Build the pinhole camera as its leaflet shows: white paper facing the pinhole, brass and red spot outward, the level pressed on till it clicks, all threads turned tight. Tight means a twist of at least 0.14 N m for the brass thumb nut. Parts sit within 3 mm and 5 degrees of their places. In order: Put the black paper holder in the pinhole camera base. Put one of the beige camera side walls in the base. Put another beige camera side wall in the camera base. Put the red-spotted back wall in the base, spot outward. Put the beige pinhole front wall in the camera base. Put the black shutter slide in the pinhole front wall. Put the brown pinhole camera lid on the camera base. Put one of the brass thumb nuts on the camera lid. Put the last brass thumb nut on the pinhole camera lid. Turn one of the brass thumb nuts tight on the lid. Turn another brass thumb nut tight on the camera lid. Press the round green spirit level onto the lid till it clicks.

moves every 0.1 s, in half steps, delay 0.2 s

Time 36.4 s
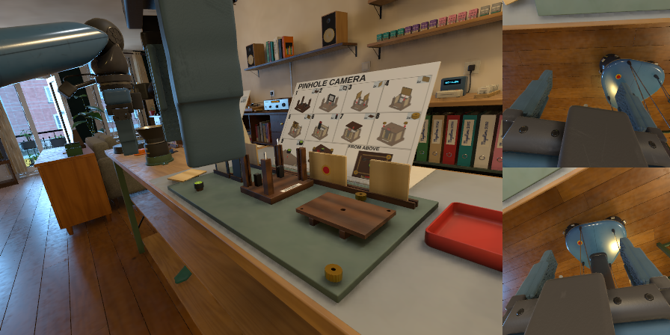C516 R490512291500600500541500409094e448476227 L429527388500600500541500409094e394480317

hold
B501501501
B505504503
B510508505
B515511508
B520514511
B524518514
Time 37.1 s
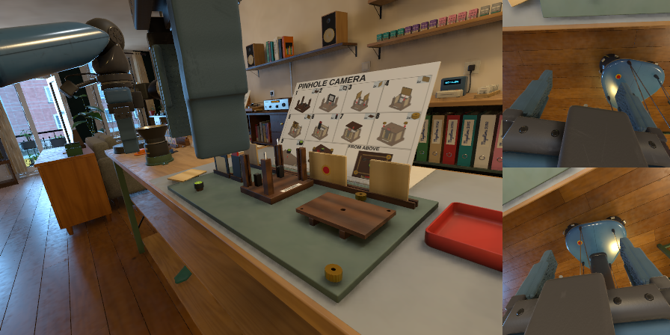C516 R491511295500600500542500409094e449476230 L428526392500600501542501409094e395480320

B527521515
B530523517
B532525519
B534527520
B535527519
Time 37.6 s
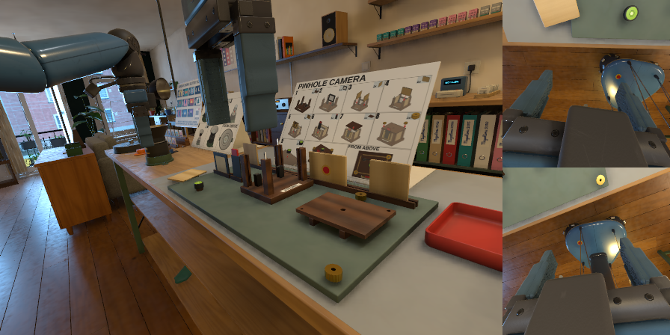C516 R496512318500600500548500412094e457476248 L428527411500600500547500412094e398480335

B535527520
B535527520
B534526519
B532524518
B529523517
